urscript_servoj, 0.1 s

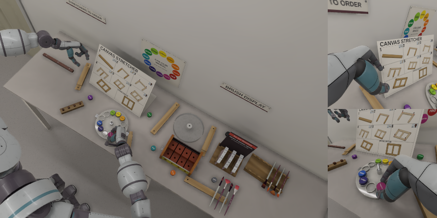R joints 68 50 -89 115 51 -28 61, 525 12 37, -25 53 -81, 90 44 0, 16, tips 21 30 154, 23 80 156, 8 54 92. L joints 92 85 -94 101 112 -31 17, 652 460 222, 5 -59 -81, -100 -9 0, 31, tips 21 -23 154, 22 -93 155, 9 -54 93. Torso joints 546. Base. Camera 271 -526 1682, 35 25 -90, 74 -66 10
servoj([1.1864, 0.8758, -1.5573, 2.0114, 0.8854, -0.4830, 1.0572]) # right
rq_move(220) # right
set_thumb([0.021, 0.030, 0.154]) # right
set_index([0.023, 0.080, 0.156]) # right
set_middle([0.008, 0.054, 0.092]) # right
servoj([1.6028, 1.4754, -1.6320, 1.7556, 1.9523, -0.5375, 0.3038]) # left
rq_move(190) # left
set_thumb([0.021, -0.023, 0.154]) # left
set_index([0.022, -0.093, 0.155]) # left
set_middle([0.009, -0.054, 0.093]) # left
set_torso([0.546])
set_base([0.000, 0.000, 0.0000])

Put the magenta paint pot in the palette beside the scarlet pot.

servoj([1.2007, 0.8734, -1.5749, 2.0050, 0.9083, -0.4717, 1.0360]) # right
rq_move(255) # right
set_thumb([0.022, 0.039, 0.152]) # right
set_index([0.023, 0.077, 0.154]) # right
set_middle([0.008, 0.054, 0.089]) # right
servoj([1.6014, 1.4745, -1.6331, 1.7545, 1.9530, -0.5368, 0.3029]) # left
set_thumb([0.021, -0.022, 0.154]) # left
set_base([0.000, 0.000, 0.0001])
